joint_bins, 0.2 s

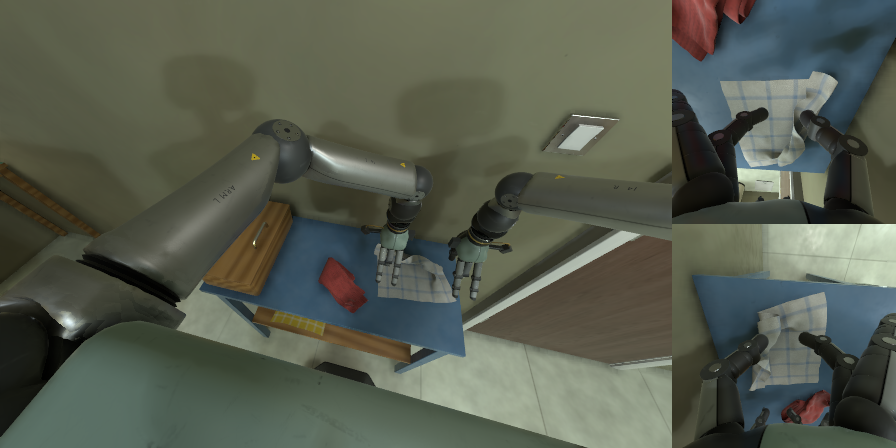R joints 100 40 -125 97 -61 4 -42, 533 -262 105, 0 0 -100, -99 -14 0, 35, tips 0 -28 144, 23 102 130, 0 25 146, -23 99 132. L joints 91 -5 -115 71 -66 8 -11, 534 -60 92, 0 0 -100, 100 3 0, 36, tips 0 28 145, 23 -103 129, 0 -26 146, -23 -103 129. Torso joints 786. Base. Camera 130 15 726, 60 14 -79, 23 -97 0

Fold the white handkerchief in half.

129 136 125 141 130 122 116 64 128 124 129 128 129 126 128 133 130 128 128 128 127 133 135 155 124 115 150 73 128 128 128 128 128 128 128 128 128 128 128 128 128 128 128 128
